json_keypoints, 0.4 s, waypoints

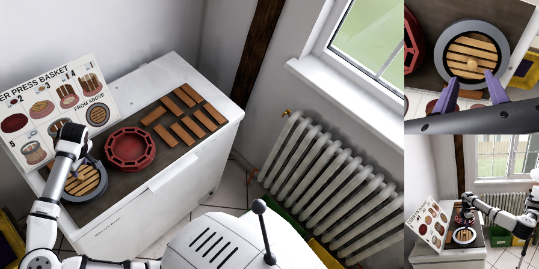R 747 96 121, 12 8 -99, -58 81 0, 44. Base. Camera 109 158 1167, 42 -40 -82, -57 -82 11
{"arm": {"points": [733.7, 86.0, 239.6, 766.3, 69.6, 120.9, 728.7, 121.9, 120.8]}, "base": [0.0, 0.0, 0.000]}

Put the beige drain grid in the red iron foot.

{"arm": {"points": [738.8, 92.6, 166.3, 771.4, 76.1, 47.5, 733.7, 128.4, 47.4]}, "base": [-0.1, -0.1, 0.000]}
